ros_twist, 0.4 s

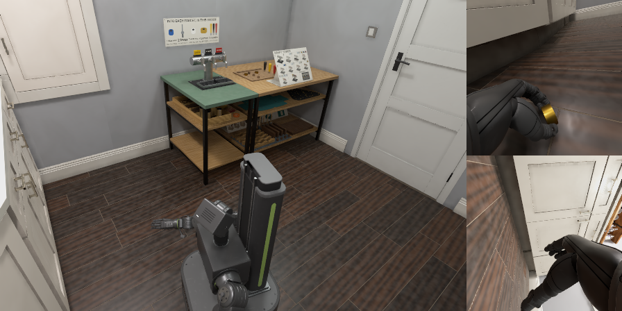R 279 -506 189, 45 -65 -61, 87 16 47, 81, tips 13 -10 103, 18 89 104, 3 90 105, -11 90 102, -24 88 86. L 546 249 22, -28 -41 -87, -82 57 0, 31, tips 12 -17 104, 20 -61 106, 6 -60 105, -8 -35 47, -18 -35 42. Base. Camera 323 738 1515, -32 -77 -55, -93 35 5

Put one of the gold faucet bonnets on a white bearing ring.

right_twist: {linear: {x: 0.000, y: 0.000, z: 0.000}, angular: {x: 0.00, y: 0.00, z: 0.00}}
right_gripper: {position: 0.081}
right_thumb: {thumb_x: 0.000, thumb_y: 0.000, thumb_z: 0.000}
right_index: {index_x: 0.000, index_y: 0.000, index_z: 0.000}
right_middle: {middle_x: 0.000, middle_y: 0.000, middle_z: 0.000}
right_ring: {ring_x: 0.000, ring_y: 0.000, ring_z: 0.000}
right_little: {little_x: 0.000, little_y: 0.000, little_z: 0.000}
left_twist: {linear: {x: -0.002, y: 0.000, z: 0.007}, angular: {x: 0.08, y: -0.06, z: 0.00}}
left_gripper: {position: 0.017}
left_thumb: {thumb_x: 0.000, thumb_y: 0.000, thumb_z: 0.000}
left_index: {index_x: 0.000, index_y: 0.000, index_z: 0.000}
left_middle: {middle_x: 0.000, middle_y: 0.000, middle_z: 0.000}
left_ring: {ring_x: 0.000, ring_y: 0.000, ring_z: 0.000}
left_little: {little_x: 0.000, little_y: 0.000, little_z: 0.000}
cmd_vel: {linear: {x: 0.000, y: 0.000}, angular: {z: 0.000}}
